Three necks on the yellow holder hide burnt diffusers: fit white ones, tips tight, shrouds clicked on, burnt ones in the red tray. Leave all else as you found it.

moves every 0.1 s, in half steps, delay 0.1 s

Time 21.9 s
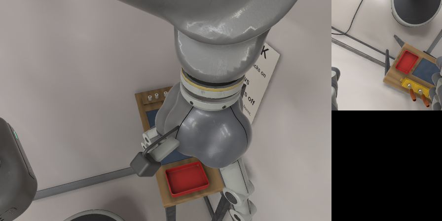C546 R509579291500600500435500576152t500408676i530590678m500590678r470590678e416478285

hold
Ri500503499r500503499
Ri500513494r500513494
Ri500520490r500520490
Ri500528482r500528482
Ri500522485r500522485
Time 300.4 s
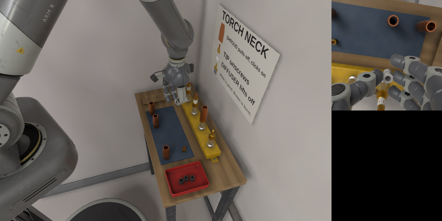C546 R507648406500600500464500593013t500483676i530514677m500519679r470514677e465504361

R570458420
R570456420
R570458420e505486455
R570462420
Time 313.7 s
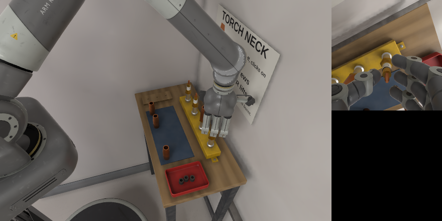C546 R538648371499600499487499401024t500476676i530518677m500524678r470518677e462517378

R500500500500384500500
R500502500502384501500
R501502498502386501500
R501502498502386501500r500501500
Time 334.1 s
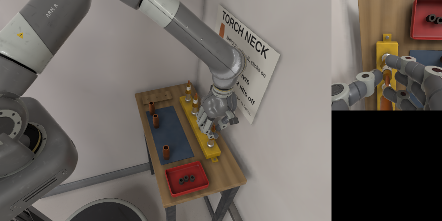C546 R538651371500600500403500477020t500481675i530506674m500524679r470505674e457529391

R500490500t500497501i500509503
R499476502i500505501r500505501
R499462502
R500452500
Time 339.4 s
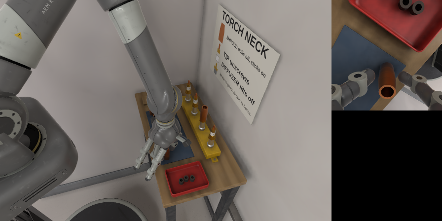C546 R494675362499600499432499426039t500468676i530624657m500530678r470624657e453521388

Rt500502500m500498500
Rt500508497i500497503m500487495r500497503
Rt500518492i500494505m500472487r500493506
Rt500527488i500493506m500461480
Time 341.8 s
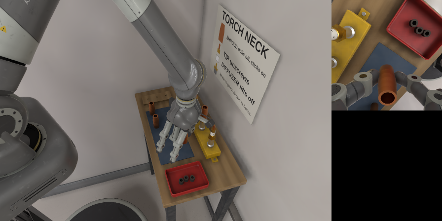C546 R511655365500600499432499426020t500477675i530597676m500521677r470600675e447512385

R582428517
R578434517
R574444515
R551478511
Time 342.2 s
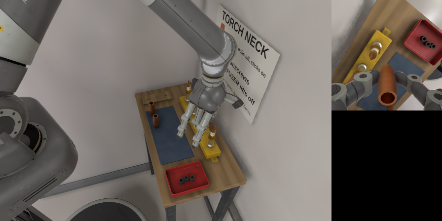C546 R531637370500600499432499426020t500477675i530597676m500521677r470600675e450512383

R525514505
R505522503
hold
hold
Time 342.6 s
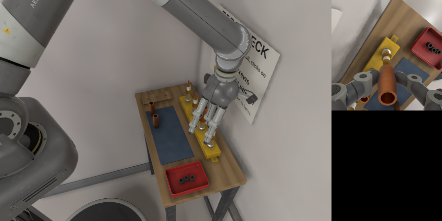C546 R538636371499600499432499426020t500477675i530597676m500521677r470600675e455516383

R500498500
hold
R501516498
R501536498
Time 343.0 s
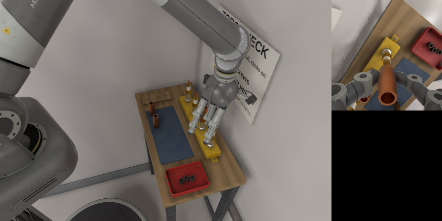C546 R538637371500600499432499426020t500477675i530597676m500521677r470600675e455516383

R501550498
R500556500
R500554500
R498552499
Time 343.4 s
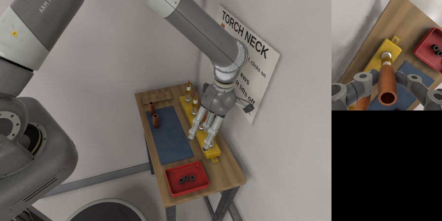C546 R538647371500600499432499426020t500477675i530597676m500521677r470600675e459521385

R498538499
R500522500
R500512500
R498514499
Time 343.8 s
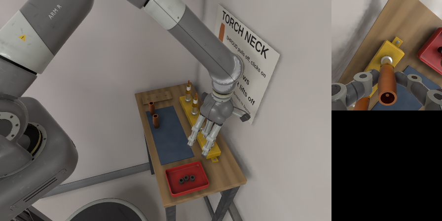C546 R538656371500600499432499426020t500477675i530597676m500521677r470600675e461526386

R500518500
R500522500
R500522500
hold
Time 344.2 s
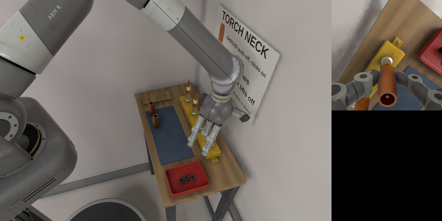C546 R538656371500600499432500426020t500478674i530597676m500521676r470600675e462527386

R498514499
R498506499
R498498499
R498492499
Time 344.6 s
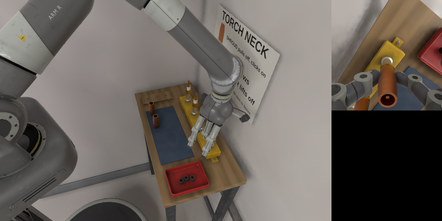C546 R538656371500600499433499426020t500478674i530597676m500521676r470600675e462526386

R500492500
R501492498
hold
hold
R498498499
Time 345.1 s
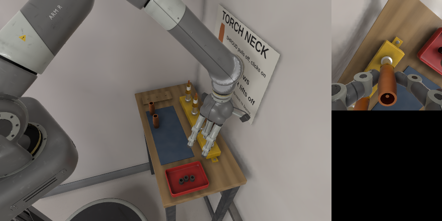C546 R538656371500600499433499426020t500478675i530597676m500521677r470600675e461526386

hold
hold
R500498500
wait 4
R500496500500498500500t500520492m500469486
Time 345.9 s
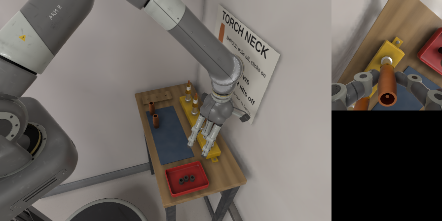C546 R538656371500600499433499426020t500478675i530597676m500521677r470600675e461526386

R501494498t500508497m500488496
Rt500499500m500501500
R501490498500502500500t500498500m500502500
R500476500t500497500m500503500
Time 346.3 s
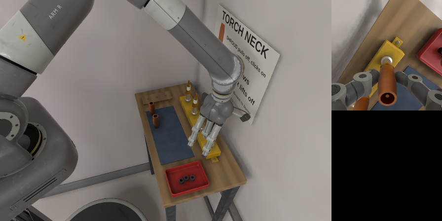C546 R538656371500600499433499426024t500476675i530597676m500523677r470600675e462526386

R498458499t500496500m500503500
R497436501t500494500i500512493m500505500r500511493
R496418502i500520488r500514491
R475424516t500496501i500520487r500515490
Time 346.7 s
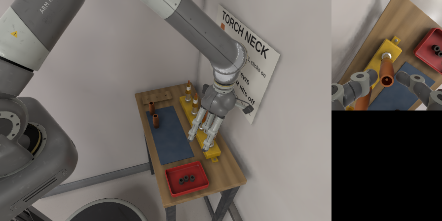C546 R538644371500600499433499426032t500471675i530602673m500527677r470604672e458521384

R449446529i500514490m500502501r500514489
R427490539t500498501i500506495r500512491
R416530547t500499500r500509493
R415548548i500505496r500505496
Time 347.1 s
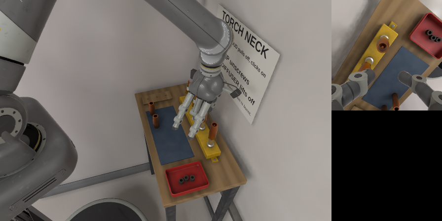C546 R526637378500600499433500426038t500468676i530617664m500530678r470622660e446511385

R415548548i500505496
R412546546i500505496
R412546546i500505495r500502498
R413546547
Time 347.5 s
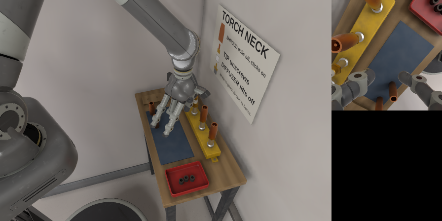C546 R507647388500600499432499426039t500468676i530622660m500530678r470622659e435512390

R417546545
R421542542r500503497
R430536538
R447528529
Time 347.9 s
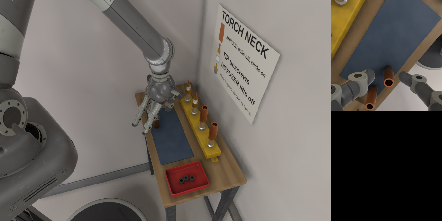C546 R491656397500600499432499426039t500468676i530624657m500530678r470622659e423515395

R467518518
R485508510502500501500r500504496
R496502502
hold
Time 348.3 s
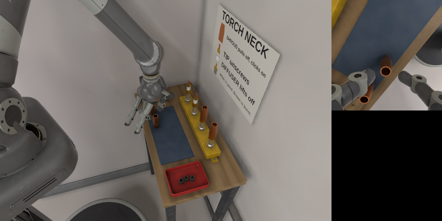C546 R482660402500600499432499426039t500468676i530625657m500530678r470622659e418517397

hold
R500520500
R501540503
R501554503
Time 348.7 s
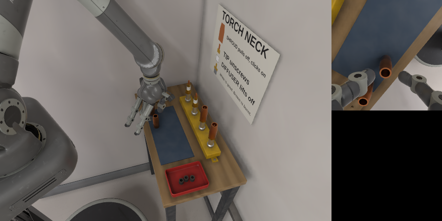C546 R482662402499600500432499426039t500468676i530625657m500530678r470622659e419518398

R500558500
R499552497
R500540500t500504500m500495500r500503498
R500522500t500512500m500488500
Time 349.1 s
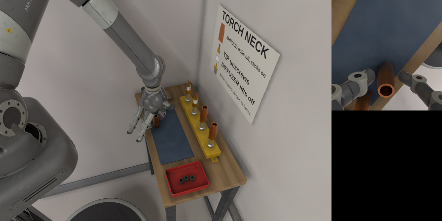C546 R482675402499600499432499426039t500468676i530625657m500530678r470622659e424526402

R500506500500498500500t500509500m500492500
Rt500507498i500498502m500489496r500499501
Rt500515494i500495505m500477490r500493506
Rt500524489i500493506m500463481
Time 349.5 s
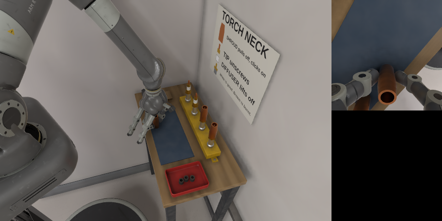C546 R482677402499600499433499426024t500475676i530624657m500522678r470624658e425528403

Rt500526488i500492506m500462480r500492506
Rt500526489i500492506r500492506
Ri500492506m500462480r500492506
Ri500492505r500492505
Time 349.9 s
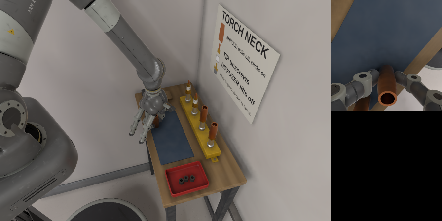C546 R482677402499600499433499426021t500477675i530615665m500521677r470614666e425528403

Ri500492505r500492505
Ri500492505r500492505
R500500500500502500500i500492505r500492505
Ri500492505r500492504
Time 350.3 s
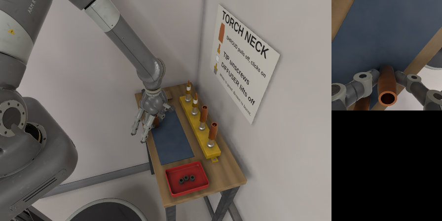C546 R482677402499600499433499426021t500477675i530606671m500521677r470605672e425528403

Ri500492504r500496502
Rr500497501
Rr500497501
R500496500i500497501
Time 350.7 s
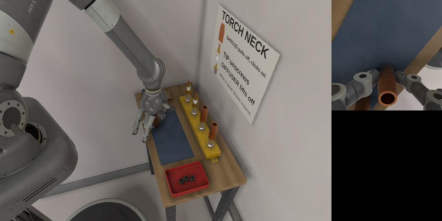C546 R482677402499600499432499426021t500477675i530597675m500521677r470599675e425528403

R503480499r500497501
R509460500
R530440508
R553430516500500500500
